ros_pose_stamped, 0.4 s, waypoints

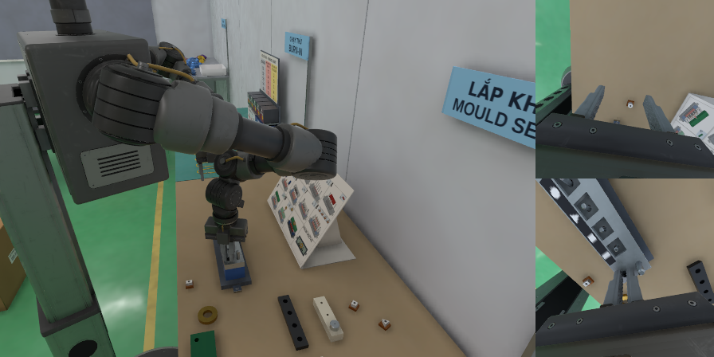R 284 -115 92, 0 0 -100, 73 -69 0, 9. L 440 275 143, 0 0 -100, 93 -37 0, 68. Base. Camera -53 -774 728, 52 72 -46, 81 -59 0
right_pose: {position: {x: 0.2842, y: -0.1150, z: 0.0922}, orientation: {x: 0.918, y: 0.396, z: -0.001, w: 0.000}}
right_gripper: {position: 0.0087}
left_pose: {position: {x: 0.4401, y: 0.2753, z: 0.1433}, orientation: {x: 0.827, y: 0.562, z: 0.000, w: 0.001}}
left_gripper: {position: 0.0680}
base: {forward: 0.0000, left: 0.0000, turn_left: 0.000}

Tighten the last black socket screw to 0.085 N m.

right_pose: {position: {x: 0.2845, y: -0.1152, z: 0.0922}, orientation: {x: 0.999, y: -0.048, z: -0.001, w: -0.001}}
right_gripper: {position: 0.0000}
left_pose: {position: {x: 0.4401, y: 0.2750, z: 0.1433}, orientation: {x: 0.828, y: 0.561, z: 0.001, w: 0.001}}
